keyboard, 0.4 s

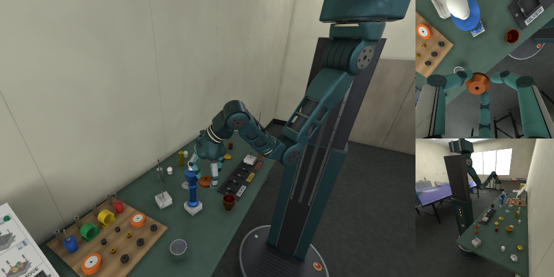R 9 428 528, 0 100 0, 97 0 -25, 44, tips 0 -35 152, 19 11 149, -29 17 152. Base. Camera 697, 0 47 88, 100 -1 0

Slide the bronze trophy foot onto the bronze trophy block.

> x15 B -64 0 -0.1
